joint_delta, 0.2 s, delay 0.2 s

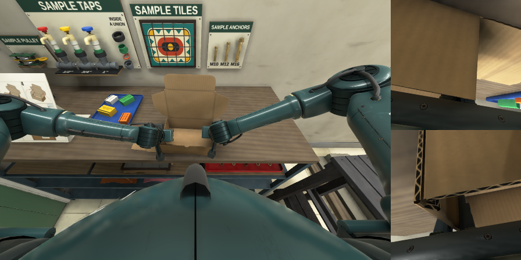R joints 91 23 -123 109 -143 67 -68, 491 -84 834, 61 -2 -79, 4 100 0, 10. L joints 83 39 -117 115 25 -64 100, 487 142 829, 64 -3 -77, 4 100 -1, 3. Torso joints 390. Base. Head 0 50. Camera 106 0 1314, 64 0 -76, 0 -100 0

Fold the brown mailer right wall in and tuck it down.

R490498497495488490502498 L497496500494499497504501 B500500500
